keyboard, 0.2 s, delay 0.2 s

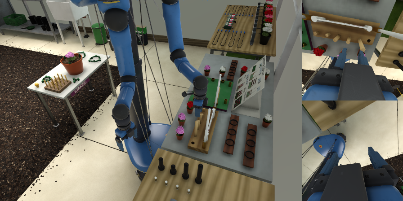R -190 876 675, 0 100 0, -63 0 -78, 94. L 217 890 878, 2 100 0, -42 1 -91, 38. Base. Camera 1097, -5 66 75, 100 8 0

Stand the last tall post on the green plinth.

L> a2 f5 s7 q1
